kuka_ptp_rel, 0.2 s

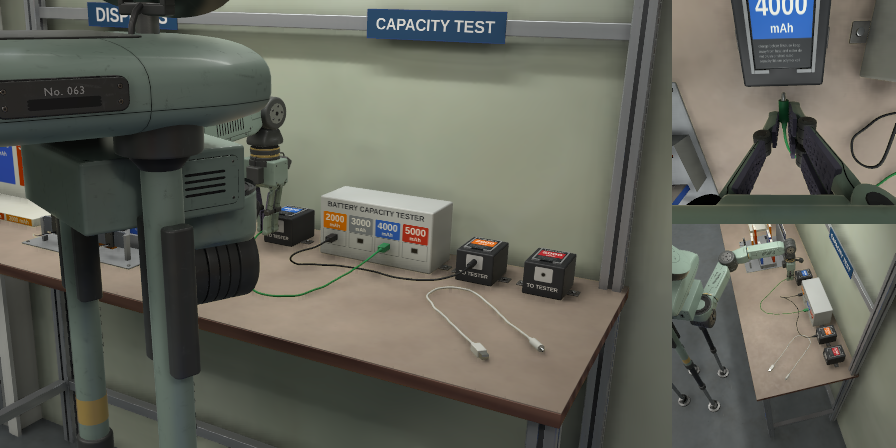R joints -85 101 87 71 80 96 -7, 630 466 908, 0 0 -100, 34 -94 0, 11. Torso joints 619. Base. Camera -248 -858 1375, 60 75 -28, 78 -63 2

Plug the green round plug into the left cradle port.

PTP_REL {A1 2.48, A2 -0.09, A3 0.50, A4 -3.76, A5 0.31, A6 0.09, A7 1.33}
GRIP(0.1)
